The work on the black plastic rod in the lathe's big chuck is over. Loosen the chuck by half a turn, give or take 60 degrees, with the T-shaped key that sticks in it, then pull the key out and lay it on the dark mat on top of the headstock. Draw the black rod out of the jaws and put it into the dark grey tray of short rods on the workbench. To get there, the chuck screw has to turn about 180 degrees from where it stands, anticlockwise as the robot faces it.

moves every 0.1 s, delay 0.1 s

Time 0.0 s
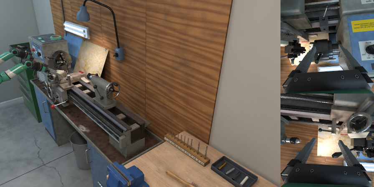C527 R329672686565554553437500577080e243653615 L266672763565554553437500577080e180653693

hold
R500499499499500497500 L500500499
R499497497498500493500 L499499498501502499500
R497491494497499485500 L499499495503504497500
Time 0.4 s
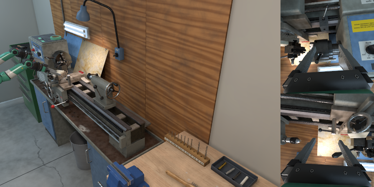C527 R329672686566553553437501577080e242653615 L266672763565554553437500577080e180653693

R495484491495498477500 L497498492505506495500
R491476489492496467500 L495496488507507493500
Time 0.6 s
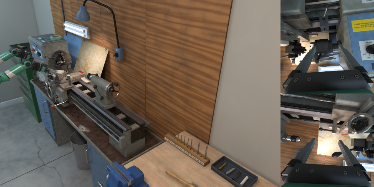C527 R329671685570549553437507577080e239654613 L266672762567552553438500579080e178654692

R487469487488494459500 L493493484509508491500
R483466487484493454500 L490490479512509488500
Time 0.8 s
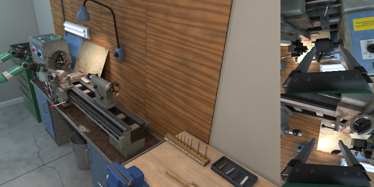C527 R327667683576539552438521575080e235656610 L265672760571548552442499581080e175655689

R481465488481491452500 L487489473515510486500
R480468490478490451500 L484487467517509484500
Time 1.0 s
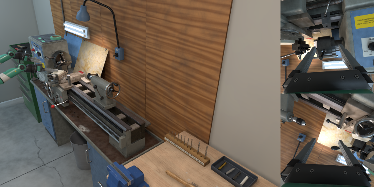C527 R325662681582523552443543570080e230657606 L264670757576540551446497584080e170656685

R479471493476489452500 L482487462518508484500
R478476495474489453500 L480488459517505484500
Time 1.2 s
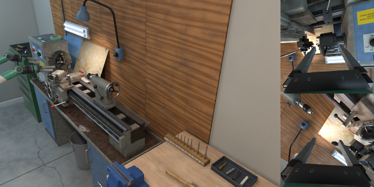C527 R322657679583508555454564561080e226657602 L261668752582529550450494586080e163657680

R478479496472489455500 L480489457516503486500
R479483497470489456500 L479492456515500488500
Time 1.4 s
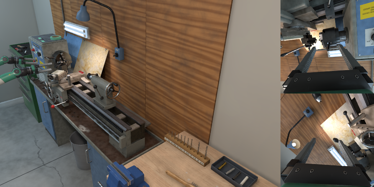C527 R319653678580496559469582548080e223657600 L258666745586517549452490587080e157657674

R479486499469489456500 L480494455513499490500
R480490500468489457500 L482496454512498493500
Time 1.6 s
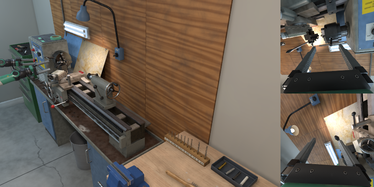C527 R315650678575487565488594533080e222657598 L255665739586508550451486586080e151656670

R480494501467489458500 L483497454510498495500
R481497502466488459500 L484499453509498498500
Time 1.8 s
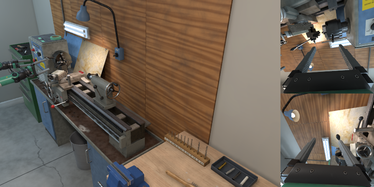C527 R312649678567482572509598516080e221657598 L252665732586501551450483585080e145655669

R482500503466488460500 L484501453507498502500
R483503504465487461500 L484504453506499505500
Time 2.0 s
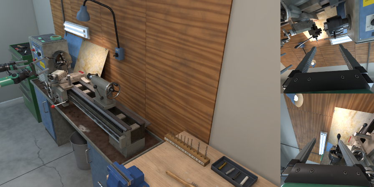C527 R309648678559482579530595499080e221657598 L249664724586497552449480583080e140654670

R485506504465486461500 L484506454505500508500
R486508504464484462500 L484508454504501510500
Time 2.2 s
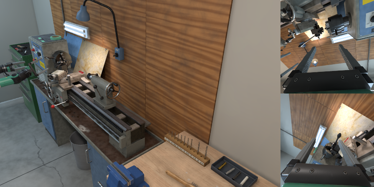C527 R307648679550486586550585485080e222657599 L247665717585498552449476582080e135653673

R487511504464483463500 L485509454504502512500
R487513503463481465500 L485510454503503514500
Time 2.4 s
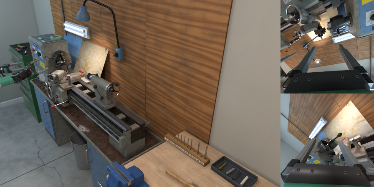C527 R305649679543491590564574477080e223657599 L245666711585500552450473582080e133652676

R489515503463480466500 L485511455502504517500
R490515501462478468500 L485511458501503518500
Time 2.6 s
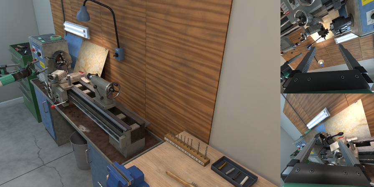C527 R302651680531505595582549471080e228657601 L242667703586507551454467582080e131651686

R492517500462477469500 L486512461501502519500
R492517499461475472500 L487511466500500518500
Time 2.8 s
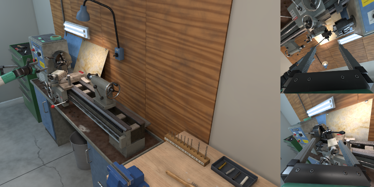C527 R301654680522520595592528473080e234656603 L240669696586515550459462583080e133651692

R493518497460473475500 L488510472499498516500
R495517496462473480500 L490508477499497514500
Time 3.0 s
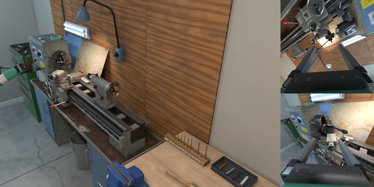C527 R300657680514537592598508482080e240655605 L237671691584523550463458583080e138651695

R496515494465475486500 L491507482498497512500
R497511494471479491500 L493505485498497510500
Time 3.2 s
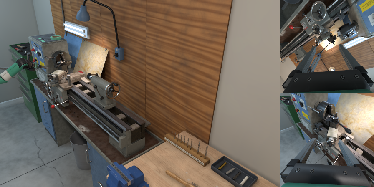C527 R299659680507554584600494496080e248653609 L236673687581530551465455582080e141652695

R497506494477485495500 L494504489498498508500
R498503496485490497500 L496503492
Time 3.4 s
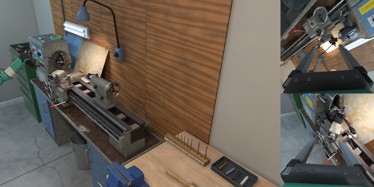C527 R298661679501566575599490508080e253650612 L234673685578534552466454582080e143653694

L497502496500499503500
hold
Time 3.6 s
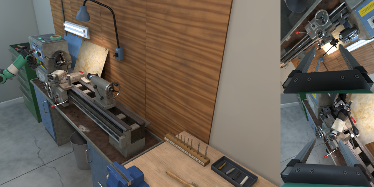C527 R298661678498572569598489514080e255649614 L234674684577537552467454582080e144653694

R500500500
hold
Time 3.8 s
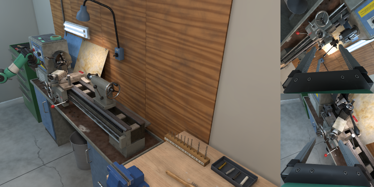C527 R298662678497573568598489516080e255648614 L233674684577537552467453582080e145653694

hold
R500499500 L500499500
R500495500e500495500 L500494500e499495500
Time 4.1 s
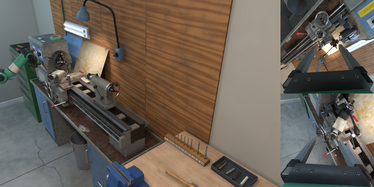C527 R298662678497573568598489516080e256648614 L233674684577537552467453582080e145654694

R500487500e500487500 L500486500e499486500
R500477500e501478501 L500477500e499478500
